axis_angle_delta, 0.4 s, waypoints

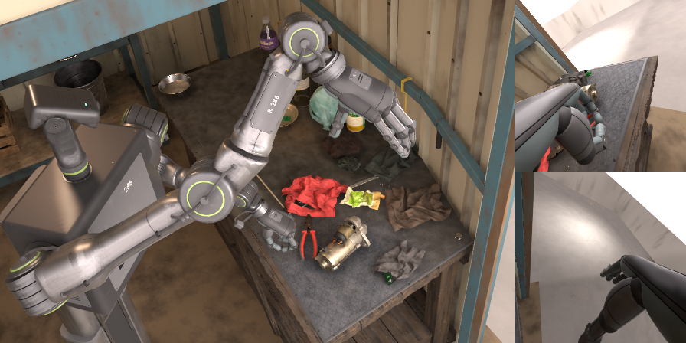R 703 96 906, 0 0 -100, 100 0 0, 114, tips 18 -13 147, 25 124 148, 5 125 149, -15 125 145, -33 123 122. L 344 400 73, 1 -8 -100, -100 -4 0, 0, tips 21 -45 128, 22 -65 130, 8 -53 75, -12 -51 67, -26 -49 61. Camera 902 -801 1727, -32 64 -70, 94 33 -13

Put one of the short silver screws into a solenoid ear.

right position: 0.0 0.1 0.0; rotation: 0.56 -0.82 0.11 0.1
left position: 10.6 1.4 4.4; rotation: 0.52 0.84 -0.15 27.2; thumb: 0.1 -0.4 -0.1; index: 0.1 0.4 -0.2; middle: 0.0 0.0 0.1; ring: 0.0 0.0 0.0; little: 0.0 0.0 0.0
